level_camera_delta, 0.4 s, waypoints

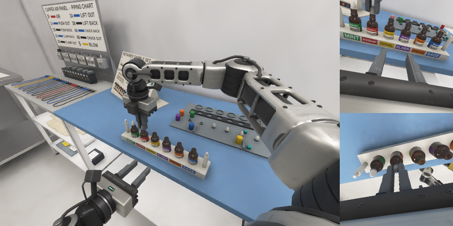R -103 324 409, -1 100 1, 86 1 -51, 11. L -93 378 265, 49 17 86, 87 0 -49, 41. Base. Camera 423, 0 55 84, 100 0 0

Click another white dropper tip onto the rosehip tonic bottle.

R501511500499500499489 L499501501500500500500 B500500500
